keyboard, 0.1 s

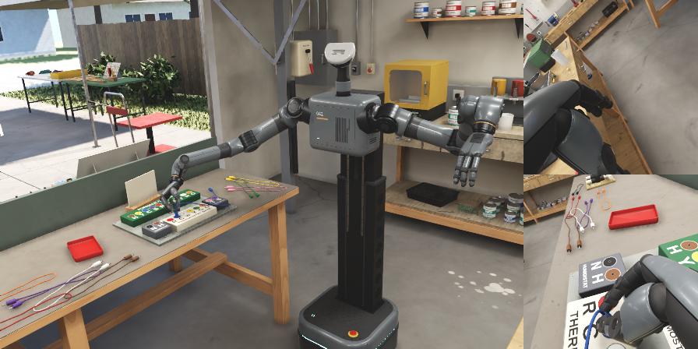R -432 800 1881, 41 67 -62, -90 18 -40, 0, tips 18 34 124, 24 52 123, 6 45 64, -13 42 57. L 616 519 1370, 0 100 0, 67 0 74, 96, tips 17 13 122, 29 -106 123, 6 -107 125, -18 -107 121. Base. Camera 879, -2 33 94, 100 6 0

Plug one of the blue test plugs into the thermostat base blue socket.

-
